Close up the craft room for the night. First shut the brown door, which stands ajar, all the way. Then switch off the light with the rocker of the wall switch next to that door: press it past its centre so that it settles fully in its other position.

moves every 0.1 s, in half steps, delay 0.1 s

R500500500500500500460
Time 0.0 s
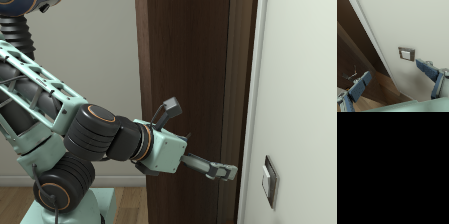C524 R522584391569550553561500421138e404523399

R505500518506494502460
R515498547515484507460
R525498572519480511460
R528496590521480513460
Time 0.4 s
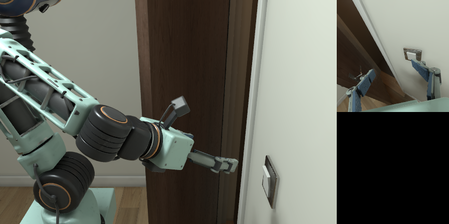C524 R525584398562548561567507426111e408521397

R525492603523484512460
R525492607523490512460
R523492607519498511460
R521490609519504509460
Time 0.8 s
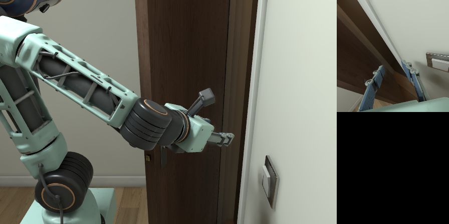C524 R530583420551543574572525436053e418518393

R519488609517510509460
R519486605517516509469
R515484607515520507500
R511482607514524505500
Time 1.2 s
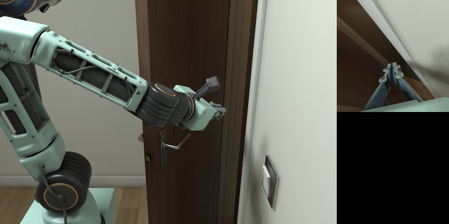C524 R535580444554538575564538434000e417518392

R505478604514528503500
R499476602514532503500
R480470590512534505500
R459462575512532505500
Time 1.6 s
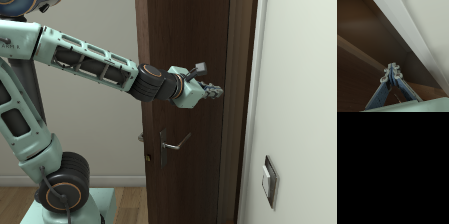C524 R536575467568534565548547426000e413519391

R447460546510520505500
R453472511
R465482488502498504500
R465484488
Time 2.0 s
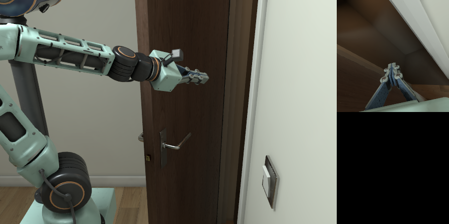C524 R525568474574533558537553424000e405523385

R463484490500496504500e543512395
R461486485500494504500e555520386
R454490477498490504500e560532382
R446492476494486506500e559542388
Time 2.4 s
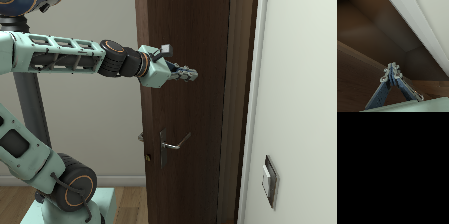C524 R517565471571535561538555425000e414526362

R442492476494484506500e559548398
R432496474490478507500e571562395
R418502471486472507500e589574396
R414510476482468507500e593566420
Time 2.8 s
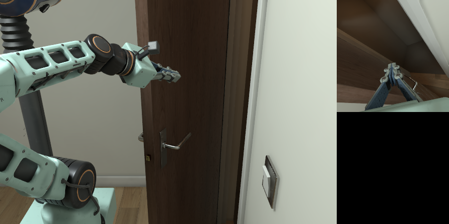C524 R503564464560541569546552428000e427537338

R419518485480468505500e585548450
R426524499478468503500
R430528507478470501500
R435532516478470499500
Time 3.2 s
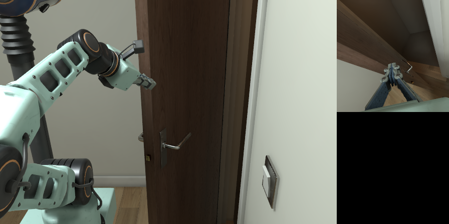C524 R486568462542553574561544434000e445549325

R439534524478470495500
R446538536477472491500
R449540546475474490500
R458542559477480484500
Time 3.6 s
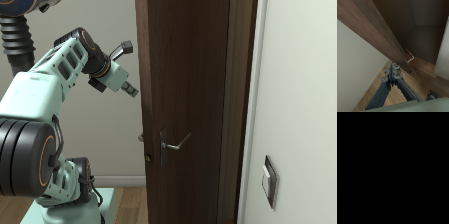C524 R473577468529564571576529442000e456545330

R471540572478484477500
R487534581482492473500e473418612
R504526586484500471500
R511518577488506473500
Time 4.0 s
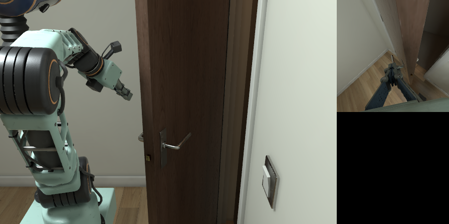C524 R468585484535570562584506446000e454527350

R516510561492510476500
R512502533
R507498512502502496500
hold
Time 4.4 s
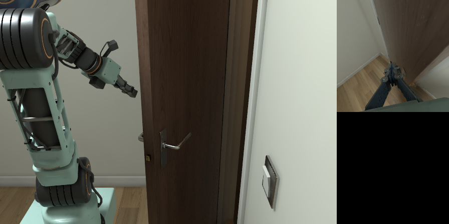C524 R470587495548568556581491442000e446518371

hold
R515500491500504500500
R531500482502506500500
R537500481502506500500
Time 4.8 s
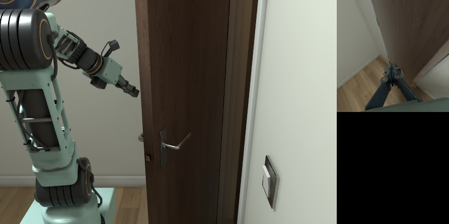C524 R472587494549567556580491441000e446518370

R537500481502506500500
R537500483502508500500
R537500481502508498500
R543500481502508498500
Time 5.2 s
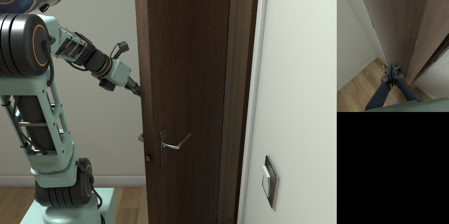C524 R481587490551566555577493437000e445519367

R555500476502510500500
R564500474502512500500e501506488
R566500473504512498500e499504492
R570502473504514498500
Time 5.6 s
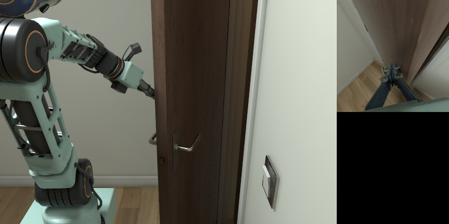C524 R493587485556565552572493431000e445520364

R574500473504514498500
R576500475504514498500
R577500477504514498500
R573502481504514498500
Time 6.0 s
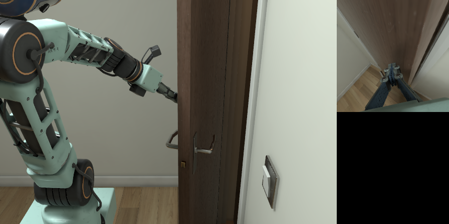C524 R509587479562562548565495424000e443520364

R569500485504514498500
R565500488504514498500
R563500488502512496500e504492528
R559500488502510498500
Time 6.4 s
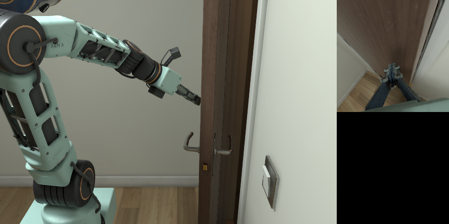C524 R524587476567560543557496418000e441518370

R555498490504510498500
R554500492504510498500
R550500497502508498500
R546500495502508498500
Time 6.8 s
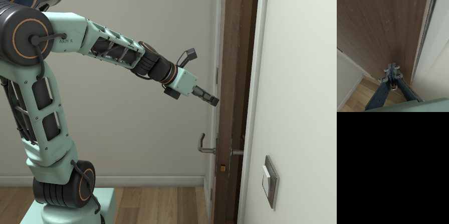C524 R537587475571559540551497414000e442516377

R540500497502508498500
R536500498502508498500
R534500498502506498500
R530500498502504498500
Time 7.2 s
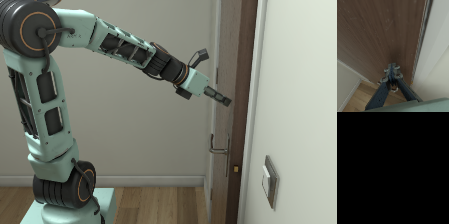C524 R545587474573557536546498411000e444515384

R528500498502504498500
R524498500502504498500
R520498499500504500500
R518500499500504500500
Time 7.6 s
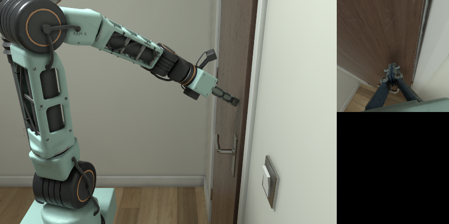C524 R551587474575556535543498410000e445514389

R516500501
R522500501502502498500
R528500500502504500500
R530500500
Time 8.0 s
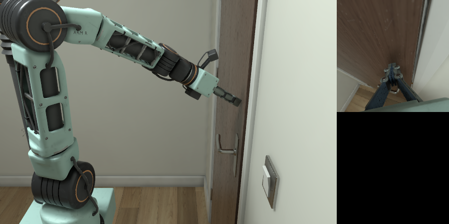C524 R553587474576556534541499409000e445514391

R526500500500502498500
hold
hold
R524500500
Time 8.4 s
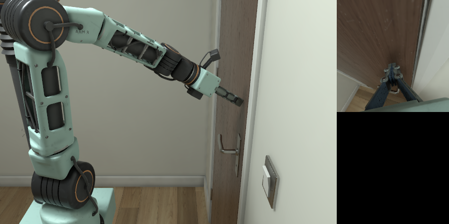C524 R554587474576556533540499408000e446514393

R528500500
hold
R528500500
hold
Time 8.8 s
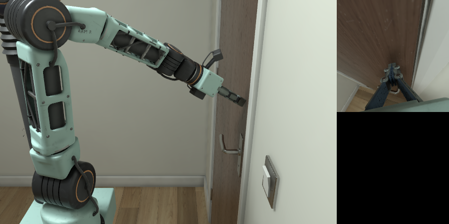C524 R556587474576556532540499408000e446514394

R500500502500500500510
R500500502500500500505
hold
hold
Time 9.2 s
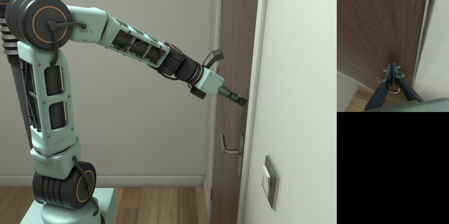C524 R556587474576556532540499408001e446514394

R502502500
R496502496
R475504486500502502500
R452506467500506502500
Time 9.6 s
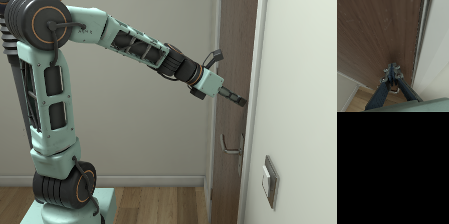C524 R555587473576556532540499408000e446514393

R444508440498512504500
R450514415496516506500
R465518402497520510500
R475518395499522510500
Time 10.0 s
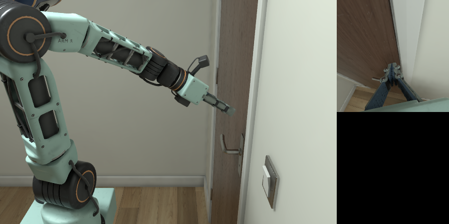C524 R544590458577559524531499405000e441516380

R483520393499522510500e478520437
R489520391497522510500e480520441
R495520392497522510500e477520451
R497518394499522510500e473520458
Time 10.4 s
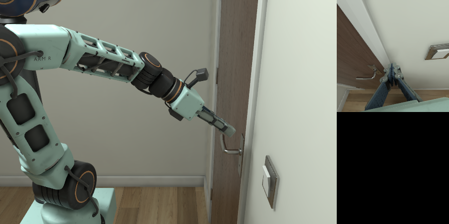C524 R541594435576564512515500401000e435520365

R499518392499520510500e471522460
R501518392499520508500e472522464
R501518398499518508500
R504516404498514506500
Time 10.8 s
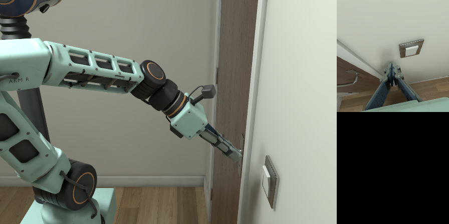C524 R541598412572569501501500400000e429525356

R503514420500510504500
R500510444500506502500
R500504472
R501500492
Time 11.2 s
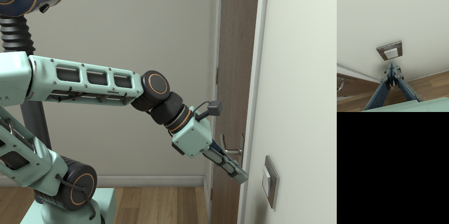C524 R542600396570571497495500400000e423529350

hold
R500500500
R504500500
R520498495e516492503
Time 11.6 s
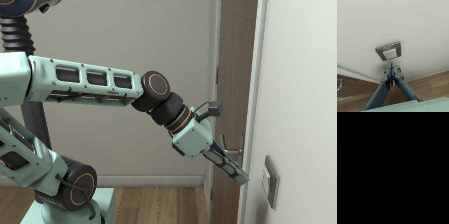C524 R542600396570571496495500400000e423529350

R534496492e525488508
R538498491e525486514
R530498496
R522498499
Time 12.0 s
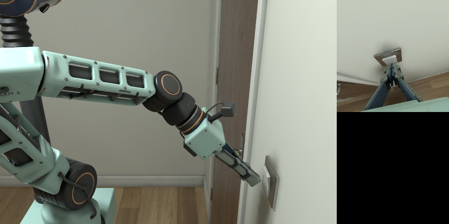C524 R549600394570571496495500400000e427527352

R518498501
R516500499
R520500499
hold
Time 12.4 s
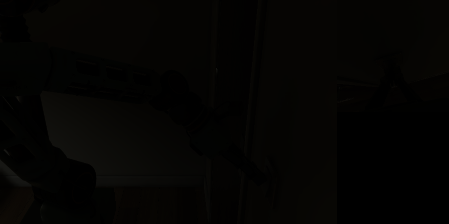C524 R551600394570571496495500400000e430525355

hold
R496500498
R474498498500500500540
R444494500500502500540
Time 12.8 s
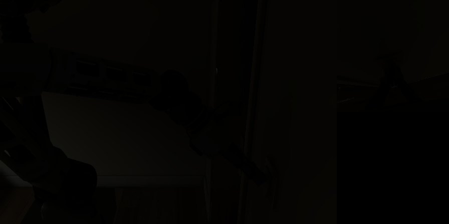C524 R550600394570571496495500400000e429525354

R428488503500502502540e451540455
R428484503500500504540e457544451
R436480500500500506540e463538460
R450480501500502506540e476528476
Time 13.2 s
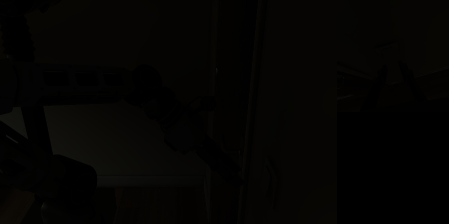C524 R536597394569572496494500400047e420533346

R466486502500502506540
R484492501500500504540
R494496500500500502540
R500500500500500502540
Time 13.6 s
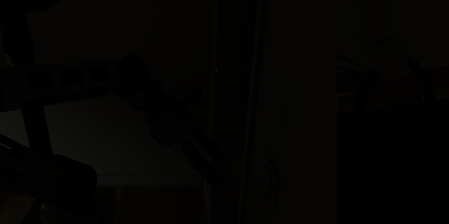C524 R530594394567574495493500400097e416538342

R502502500500500502527
R500500500500500500500
hold
hold
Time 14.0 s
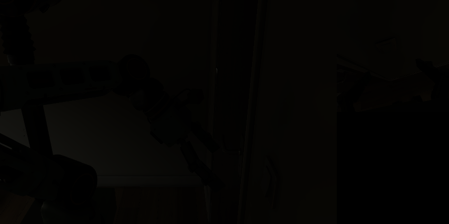C524 R529594395566575495493500400138e416538342

hold
hold
hold
hold
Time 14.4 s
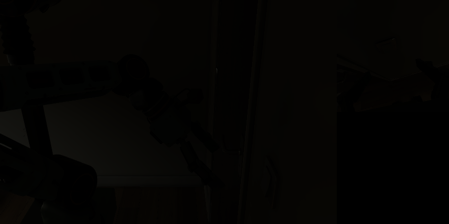C524 R529594395567575495493500400138e416538342

hold
hold
hold
hold
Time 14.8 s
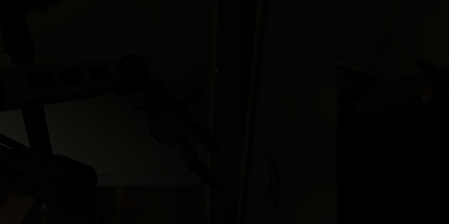C524 R529594395567575495493500400138e416538342

done
